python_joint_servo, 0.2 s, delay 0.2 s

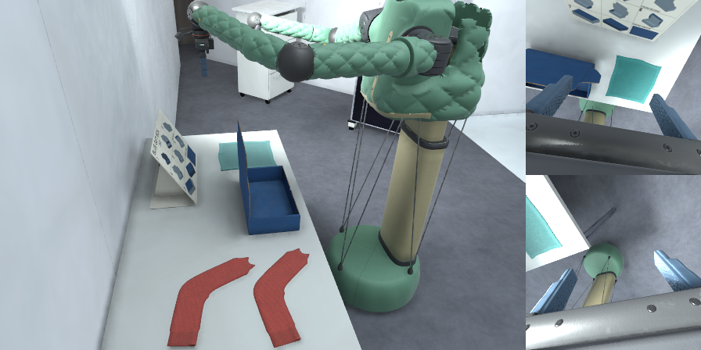R joints -10 69 22 104 88 -105 22, 560 -691 327, -5 27 -96, -22 -94 -25, 110. L joints 95 20 -84 81 93 -98 61, 873 -24 505, 0 0 -100, 0 -100 0, 110. Torso joints 850. Base. Camera 880 1547 1013, -13 -83 -55, -99 15 0
right.servo_j([-0.174, 1.207, 0.381, 1.811, 1.539, -1.838, 0.387])
right.gripper.move(0.110)
left.servo_j([1.656, 0.355, -1.469, 1.409, 1.624, -1.709, 1.062])
left.gripper.move(0.110)
torso.move(0.850)
base.move(0.000, 0.000, 0.000)

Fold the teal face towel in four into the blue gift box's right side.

right.servo_j([-0.017, 1.155, 0.137, 1.783, 1.518, -1.757, 0.456])
